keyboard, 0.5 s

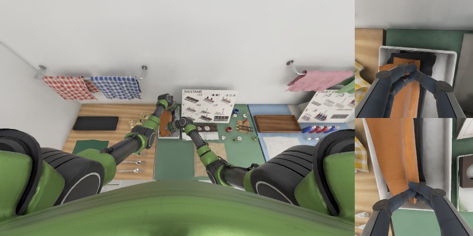R -56 905 355, -19 97 13, 98 20 -1, 0, tips 0 -4 141, 12 -2 145, -12 7 143. L -63 906 545, -19 96 22, 98 20 0, 0, tips 0 0 141, 12 -3 143, -12 -1 145. Base. Head 0 63. Camera 959, 0 89 46, 100 0 0

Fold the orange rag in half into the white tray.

R> d7 f8 w2 L> d10 f8 w2
